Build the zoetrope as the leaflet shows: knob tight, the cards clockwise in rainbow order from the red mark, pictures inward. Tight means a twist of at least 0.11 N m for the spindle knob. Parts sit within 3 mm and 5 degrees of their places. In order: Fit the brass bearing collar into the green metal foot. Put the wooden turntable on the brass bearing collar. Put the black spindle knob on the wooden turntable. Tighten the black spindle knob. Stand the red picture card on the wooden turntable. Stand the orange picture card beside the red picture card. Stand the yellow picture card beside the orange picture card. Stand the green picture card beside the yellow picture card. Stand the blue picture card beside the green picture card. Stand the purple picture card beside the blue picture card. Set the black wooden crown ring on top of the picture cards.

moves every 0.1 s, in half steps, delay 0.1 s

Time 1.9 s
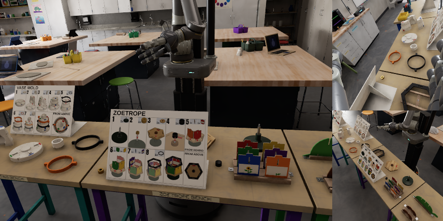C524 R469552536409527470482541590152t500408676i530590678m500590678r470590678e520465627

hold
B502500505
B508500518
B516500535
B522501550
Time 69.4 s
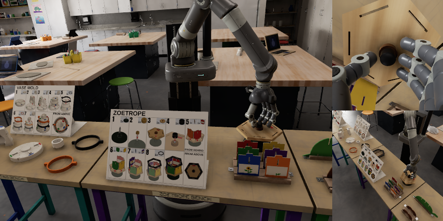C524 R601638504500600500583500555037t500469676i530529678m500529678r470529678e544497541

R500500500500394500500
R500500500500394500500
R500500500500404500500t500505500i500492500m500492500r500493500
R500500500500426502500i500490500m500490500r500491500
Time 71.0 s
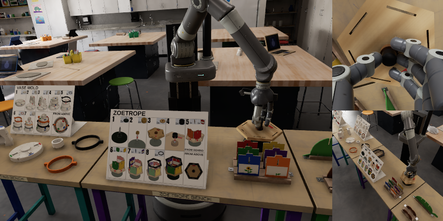C524 R601638504500600500575500566022t500479675i530512675m500524678r470513675e543498540

R500500502500610500500i500499500m500487496
R500500502500608500500t500512496
R500500504498608500500i500499500
R500500504498610500500
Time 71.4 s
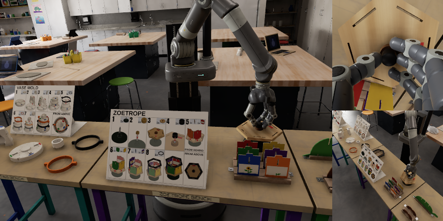C524 R600638504500600500599500487022t500479675i530512675m500524678r470513675e550495546

R502500502500608500500
R502500502500608500500
R502500502500610500500
R502500502500610500500
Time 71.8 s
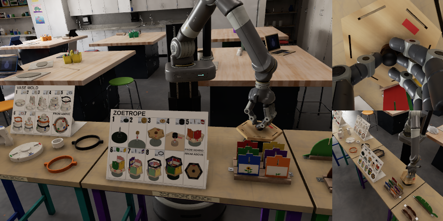C524 R601638505500600500556500417022t500479675i530511675m500525678r470513675e557494551

R504500500500610500500
R504500500500608500500
R502500500500608500500
R502500498500610500500
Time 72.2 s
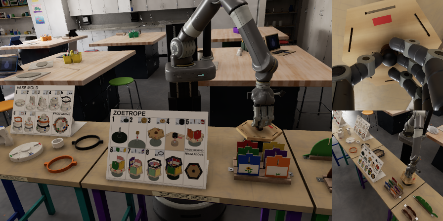C524 R601638505500600500474500403022t500480675i530511675m500525678r470513675e564494557

R502500498500608500500i500499500m500485496r500499500
R502500498500608500500
R502500496500610500500
R500500496500606500500
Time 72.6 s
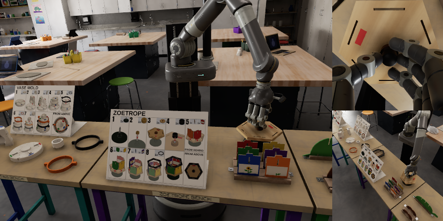C524 R602638504500600500416500446022t500480675i530510675m500525679r470512675e570494561

R498500498500596502500
R498500500500582502500
R498500500500568500500
R498500500500556500500
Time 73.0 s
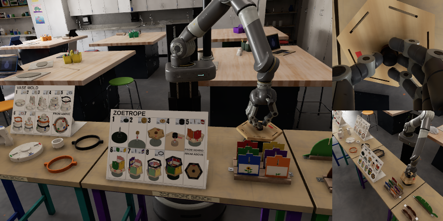C524 R602638503500600500402500519022t500480675i530510675m500525679r470512675e579497567

R498500502500548500500
R500500504500538500500
R500500504500528500500
R500500502500522500500m500484495r500499500
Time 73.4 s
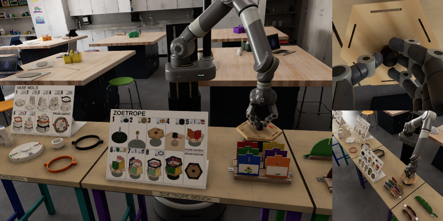C524 R602638503500600500412500547022t500480675i530510675m500525679r470512675e582499570

R500500502500514500500
R500500504500508500500
hold
hold
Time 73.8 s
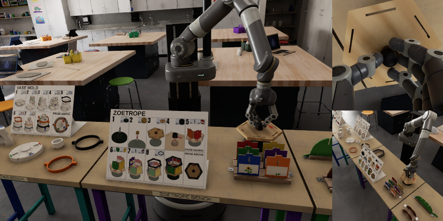C524 R602638503500600499416500554022t500480675i530510675m500525679r470511675e583499571

Rt500506498m500491497
Rt500501500m500499500
Rt500499500i500501500m500501500r500502500
Rt500497500i500503500m500502500r500503500
Rt500496499i500505500m500503499r500505500
Rt500493500i500512501m500506499r500511501
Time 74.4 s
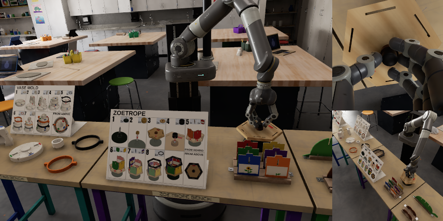C524 R602638504500600499416500554026t500478675i530511675m500527679r470512675e583499571

Rt500491500i500513502m500504499r500513502
Rt500494501i500511502m500500499r500511502
Ri500507502m500498500
Ri500504501m500498500r500504501
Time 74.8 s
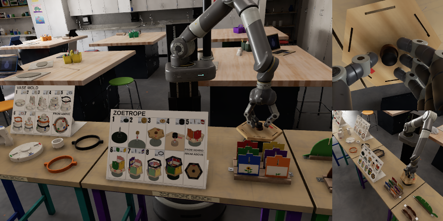C524 R602638504500600500416500554038t500470675i530525677m500531678r470526677e583499571

hold
hold
R500476500t500507500i500493500m500492500r500493500
R498452498500496498500t500501500i500499500m500499500r500499500
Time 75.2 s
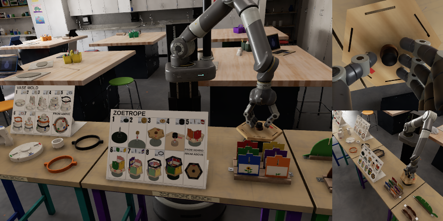C524 R602636503500600500416500554034t500470676i530527678m500528678r470527678e582498571

R492446492494484496500t500506498i500497499m500497499r500497499
R483454483486470495500t500504500i500495500m500495500r500495500
R475466471478454493500i500496500m500495500r500496500
R467478463472440491500i500496500m500496500r500496500
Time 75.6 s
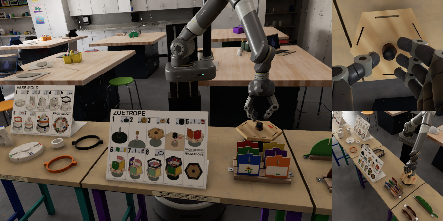C524 R599626499505599490406508533024t500475675i530521678m500522678r470522678e573489574

R462482455470432497500t500503501i500496500m500495500r500496500
R462484451470426505500t500504500
R462490449476424511500t500504499i500499500m500498500r500499500
R460494448481422519500t500510497i500496499m500495499r500495499
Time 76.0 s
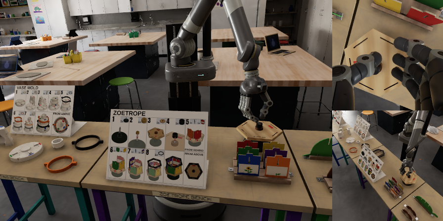C524 R591623489513596475403507475016t500479676i530518678m500518678r470519678e559483568

R460496443485422525500t500501500i500499500m500499500r500499500
R462498445491422526500t500504499i500498499m500497499r500497499
R464502447499424530500t500497502i500501501m500502501r500501501
R464508447507428532500
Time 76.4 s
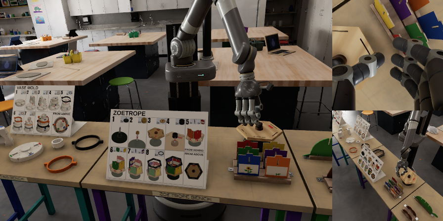C524 R582623476509596475436487424010t500483675i530516677m500516678r470516677e552486559

R468512453513436530500
R474514459515446525500m500501500
R483522475511466518500t500499500
R492528488504482510500
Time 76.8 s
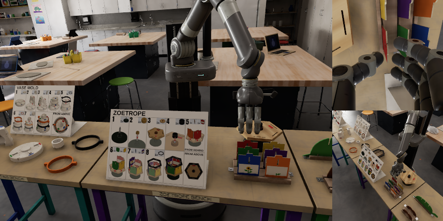C524 R576626468498599486474487404014t500481676i530518678m500518678r470518678e552494548

R498520496502492504500
hold
R498502500
hold
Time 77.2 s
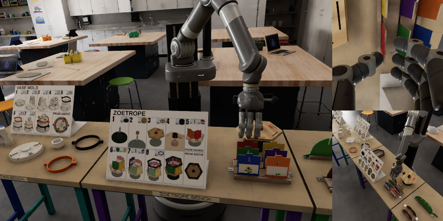C524 R576629467497599487478487403014t500480676i530518678m500518678r470518678e553496546

hold
hold
R500522496508500498500
R500546494516498497500
R500552494
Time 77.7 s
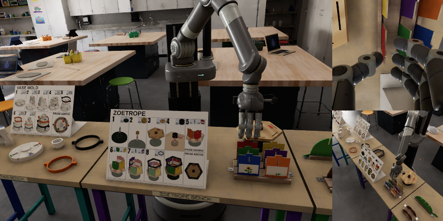C524 R575633467498600491478491403015t500480676i530518678m500518678r470518678e552500542

R500542498504500498500
R500522502
R500508500
hold
